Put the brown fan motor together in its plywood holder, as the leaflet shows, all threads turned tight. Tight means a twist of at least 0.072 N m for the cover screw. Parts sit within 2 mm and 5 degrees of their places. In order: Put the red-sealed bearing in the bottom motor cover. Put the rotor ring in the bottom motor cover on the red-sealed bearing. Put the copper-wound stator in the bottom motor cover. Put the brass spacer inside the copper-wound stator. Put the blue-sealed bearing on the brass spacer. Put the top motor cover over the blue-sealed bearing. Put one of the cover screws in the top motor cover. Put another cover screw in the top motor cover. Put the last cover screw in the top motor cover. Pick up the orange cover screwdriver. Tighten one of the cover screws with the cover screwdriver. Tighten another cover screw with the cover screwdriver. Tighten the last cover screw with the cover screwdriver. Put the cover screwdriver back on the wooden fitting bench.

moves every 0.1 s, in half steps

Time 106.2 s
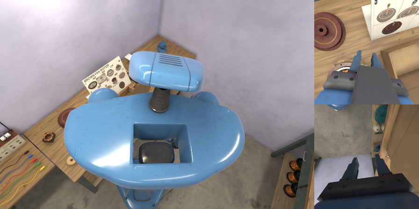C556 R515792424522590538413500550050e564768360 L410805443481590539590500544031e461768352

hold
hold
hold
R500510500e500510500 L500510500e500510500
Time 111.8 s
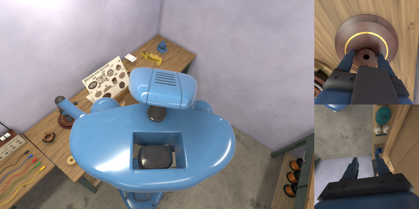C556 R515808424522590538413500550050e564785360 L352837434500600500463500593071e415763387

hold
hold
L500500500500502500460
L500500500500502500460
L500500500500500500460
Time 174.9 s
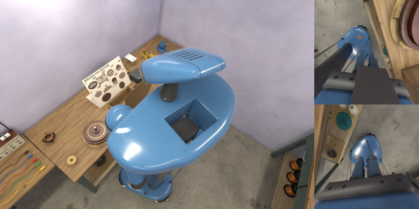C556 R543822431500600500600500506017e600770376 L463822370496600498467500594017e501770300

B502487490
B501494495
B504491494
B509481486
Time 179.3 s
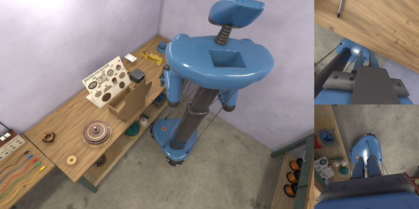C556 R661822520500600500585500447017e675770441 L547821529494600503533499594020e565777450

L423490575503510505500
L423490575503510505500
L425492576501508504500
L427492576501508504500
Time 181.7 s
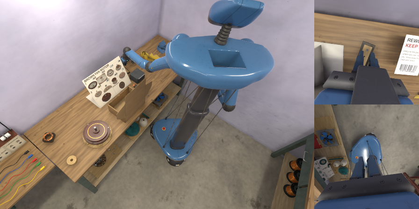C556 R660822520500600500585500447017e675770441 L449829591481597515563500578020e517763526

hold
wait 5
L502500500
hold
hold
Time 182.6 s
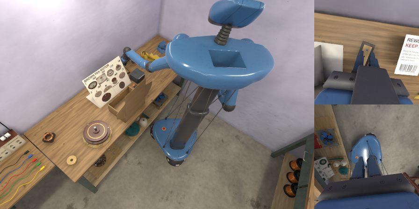C556 R660822520500600500585500447017e675770441 L449830591481597515563500578020e517763526

hold
L504518501
L506538503
L506546503
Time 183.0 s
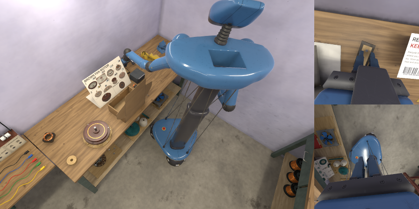C556 R660822520500600500585500447017e675770441 L450835592481597515563500578020e517763527

L502540500
L500524500
L500506500
hold
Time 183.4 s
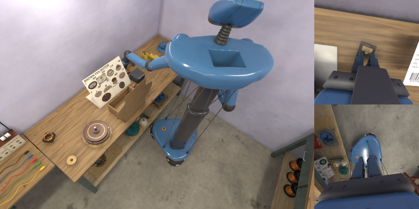C556 R660822520500600500585500447017e675770441 L450839592481597515563500578020e516762528

hold
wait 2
L500500500500500500480
hold
hold
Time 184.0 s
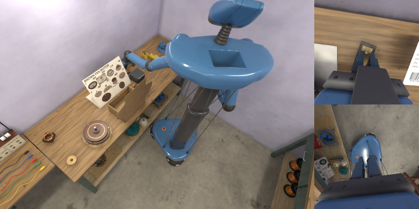C556 R660822520500600500585500447017e675770441 L450839592481597515563500578015e516762528

hold
hold
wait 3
R500496500 L500494500
R500482500e500482500 L500482500e500484498
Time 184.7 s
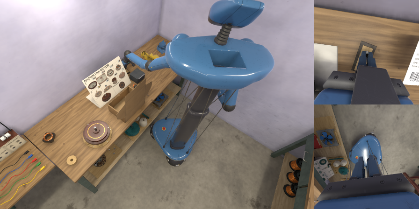C556 R660822520500600500585500447017e675770441 L450839592481597515563500578008e516762528

R500464500e500464500 L500466500e500466498
R500454500e500458500 L500452500e502460498
R500452498e500460500 L500450498e503464496
R500454498e500462500 L500454500e502464498
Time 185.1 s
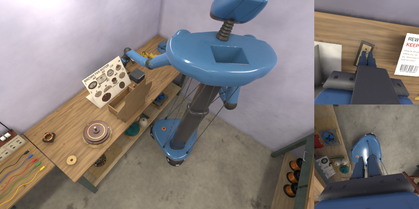C556 R660813520500600500585500447017e675762441 L450830592481597516563500578008e516755527

R500462500e500462500 L500462500e500462500
R500468502e500462500 L500468500e500460500
R500480500e500464500 L500480500e498462502
hold
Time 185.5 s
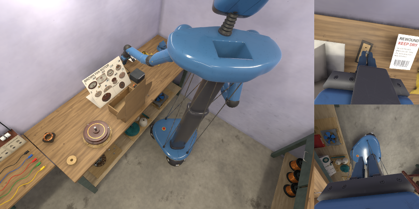C556 R660806520500600500585500447017e675754441 L450823592481597515563500578008e516746528

hold
hold
hold
L500498500
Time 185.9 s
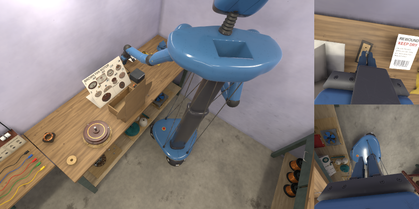C556 R660806519500600500585500447017e676754441 L450823592481597516563500578008e516746528

L511484504502502500500
L534460512506508499500
L556440517511512498500
R502498500 L566428516513516496500
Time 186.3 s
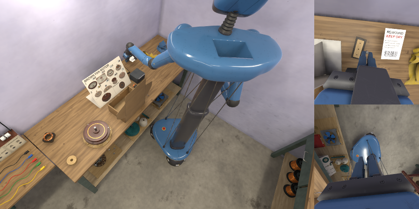C556 R660806519500600500585500447017e676754441 L459813594483596522568495573007e522751524

L573424514513518496500
L575424510513518496500
L576426506513516496500
L577428500513516496500
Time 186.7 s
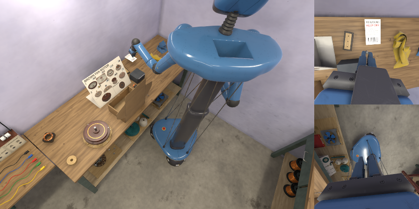C556 R660806520500600500585500447017e675754441 L475796596488593534577487563007e531758517

L580430495513516496500
L581430491514518499500
L584432487514518499500
L583434483513516498500
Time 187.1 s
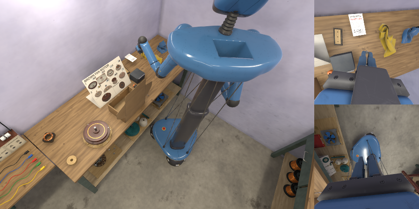C556 R660806520500600500585500447017e675754441 L493781594494589545584480551007e539762510

L583436481513516498500
L584438477514516499500
L582440473514516499500
L583442471514516499500
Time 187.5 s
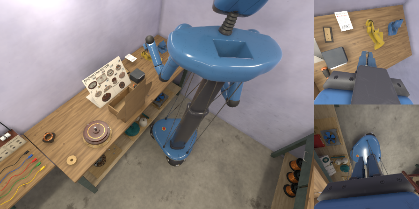C556 R660806520500600500585500447017e675754441 L511768588499584554589476539007e546765503

L585444469516516501500
L584444465516516501500
L580446466514514501500
L573452469512512500500
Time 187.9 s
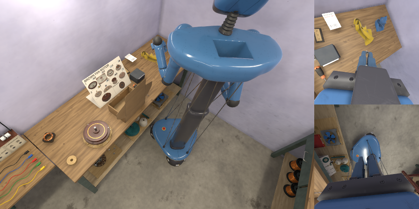C556 R660806519500600500585500447017e675754441 L529756581504577563593473526007e552767496

L553466479510510500500
L524486490
L504498499
hold
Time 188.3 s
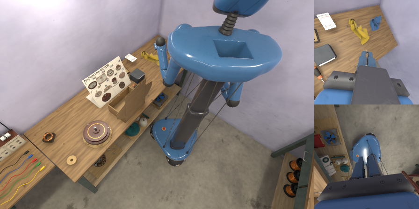C556 R660806520500600500585500447017e675754441 L534753579507575566594472522007e554768492

hold
hold
hold
B500500505
B500500514
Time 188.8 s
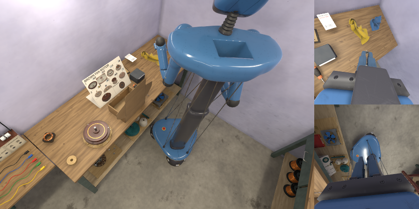C556 R660806520500600500585500448017e675754442 L533753579506575566593472523007e554768492

B501500525
B501500535
B501500544
B500500552
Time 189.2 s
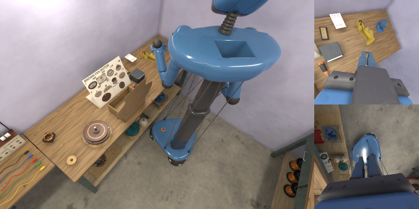C556 R655806525500600500590500457017e678754448 L522753570500575566591472532007e552768487

B501500560
B501500566
B501500571
B501500575
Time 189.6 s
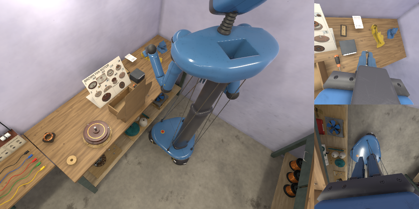C556 R642806532500600500597500476017e680754462 L504753551487575564582472549007e549768474

B501500578
B501500579
B501501578
B501501576
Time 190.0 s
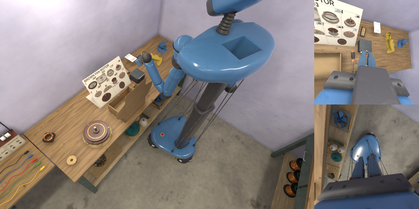C556 R626806538500600500600500499017e679754479 L487753523472575559568472568007e549768459

B501500574
B501500569
B501500563
B501500556
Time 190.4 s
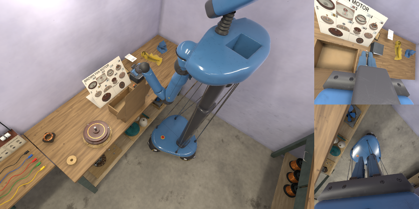C556 R611805539500600500598500521017e675754493 L478753495460575552552472580007e552768447

B500500549
B500500540
B500500530
B501500520
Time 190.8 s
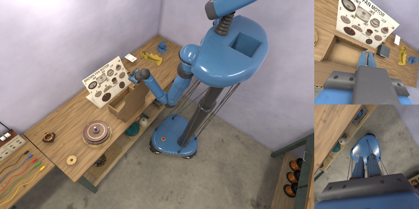C556 R602805538500600500594500533017e672754501 L476753478453575547542472586007e556768439

B500500509
hold
hold
hold
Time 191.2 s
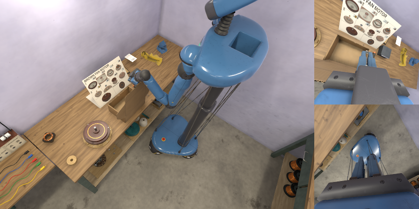C556 R600806538500600500594500534017e671754502 L475753476453575546540472587007e556768438

hold
hold
R466506496500494500528 L481500513
R430512491500488500500 L462500528
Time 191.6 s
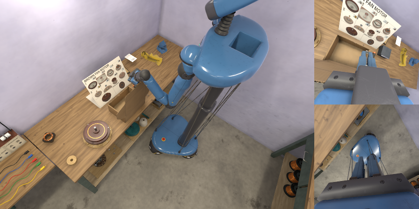C556 R598806538500600501593500536017e670755505 L474753476453575546540472587007e555768439

R408514489500484500500 L448500539
R400516490498484500500 L441500542
R399516487498484500500 L446500537
R399516483500482500500 L456500528
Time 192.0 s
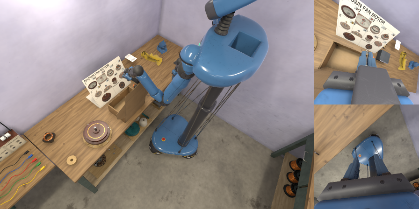C556 R577810535500600500588500547045e654764519 L462753485453576546540472587007e544766443

R400516481500482500500 L477498514
R401516484500482502500
R403516484500482502500
R402518482500482502500
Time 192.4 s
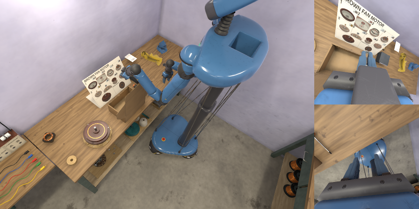C556 R555814531500600501581499559045e633768524 L459753487453575546540472587007e541765444

R400520481500484502500 L500500502
R400522479498484500500
R402524478498482500500
R405524476500482502500
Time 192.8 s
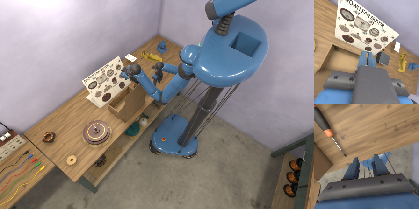C556 R533819527501600500572499569045e612767525 L459753487453575546540472587007e541765444

R405526472500482502500
R407526473500482502500
R418526472500484502500
R429524477500488502500
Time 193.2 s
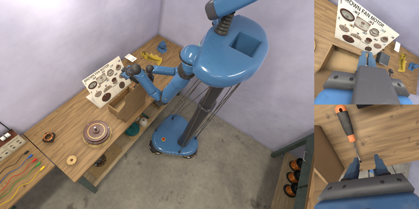C556 R513825521501600500563499578045e592761523 L459753487453575546540472587007e541765444

R447520480500490502500
R462514485500492502500
R481508492
hold
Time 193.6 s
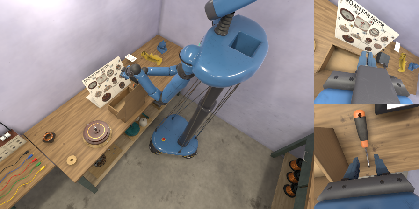C556 R504828517500600500558500581045e582756522 L459753487453575546540472587007e541765444

hold
hold
hold
hold
hold
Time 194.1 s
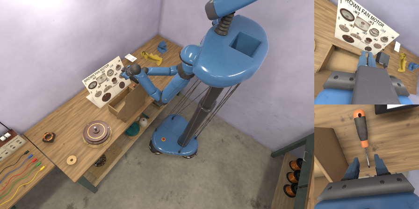C556 R504828517500600500558500581045e583756522 L459753487453575546540472587007e541765444

hold
hold
L500498498
hold
L500500498
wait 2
R500518500
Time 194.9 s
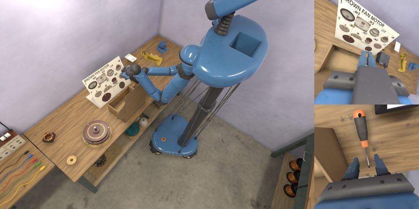C556 R504829517500600500558500581045e583756522 L459753487453575546540472587007e541765444

R500538500
R502544500
R500542498
R500544498
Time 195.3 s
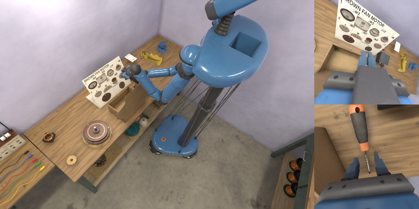C556 R504839517500600500558500581045e580755522 L459753487453575546540472587007e541765444

R502540500
R500524500
hold
hold
hold
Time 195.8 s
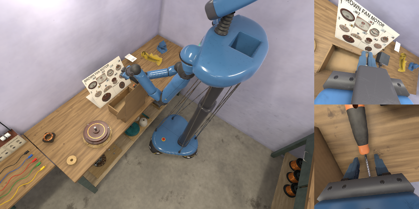C556 R504843517500600500558500581045e578753521 L459753487453575546540472587007e541765444

hold
R500500500500500500460
R500500500500500500460
R500498500500500500460
hold
R502500500500500500460
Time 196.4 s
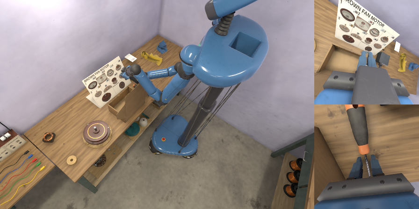C556 R504843517500600500558500581020e578753521 L459753487453575546540472587007e541765444

R502500500500500500473
hold
hold
hold
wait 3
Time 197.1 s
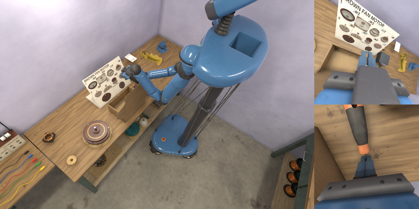C556 R504843517500600500558500581005e578753521 L459753487453575546540472587007e541765444

R498466500
R494432501500500502500
R476420510500500510500 L502498500
R462424517500500520500
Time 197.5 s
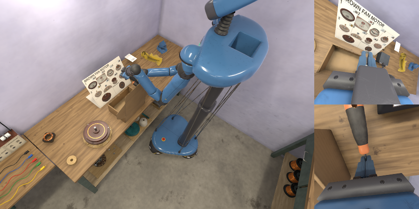C556 R502832518496600500558502581005e582756522 L459753487453575546540472587007e541765444

R495442526500500522500
R545464531500500520500
R581484525501500518500
R594496520501500516500
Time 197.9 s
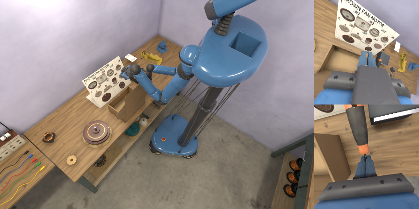C556 R508822524481598500557511581005e600764524 L459753487453575546540472587007e541765444

R601506515500500510500
R602510511501500504500
R600512510502500498500
R600514510501500494500
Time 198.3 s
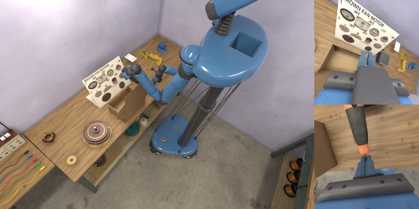C556 R530824527476597501557514581005e624768524 L460753487453575546540472587007e541765444

R602514509500500490500
R604516507501500484500
R606516508500500480500
R604516507500500478500
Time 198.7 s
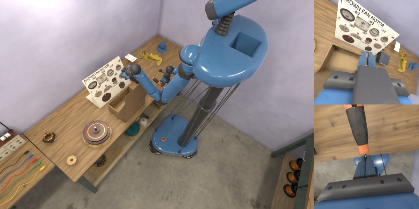C556 R553827529487599500558507581005e641767523 L459753487453575546540472587007e541765444

R595514505500500478500
R580510505499500482500
R546506503498500487500
R514502501
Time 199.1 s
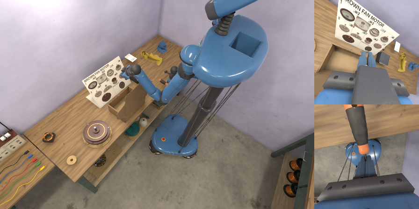C556 R570830530500600500558500581005e649766522 L460753487453575546540472587007e541765444

hold
hold
B500501500
B499504500
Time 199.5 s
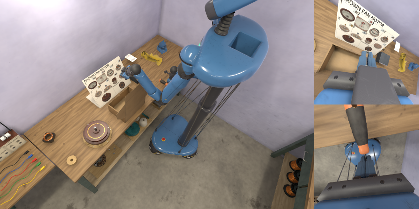C556 R570830530500600500558500581005e649766522 L459753487453575546540472587007e541765444

B497509500
B496514500
B495518500
B494522500
